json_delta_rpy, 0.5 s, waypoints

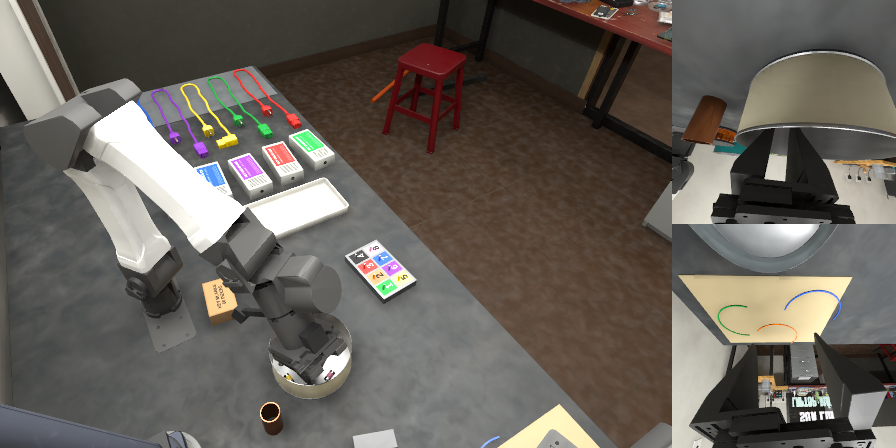R 334 -301 122, 45 3 -89, -21 98 -7, 75. L 228 38 19, 17 -51 -85, 95 30 1, 19. Camera 109 -260 671, 34 61 -71, 87 -49 0

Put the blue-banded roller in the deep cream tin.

{"right": {"position": {"x": 0.0, "y": -0.1, "z": 0.0}}, "left": {"position": {"x": -3.6, "y": 5.2, "z": 40.4}, "rotation": {"roll": -0.5, "pitch": -0.5, "yaw": 0.1}, "grip": 0.30}}
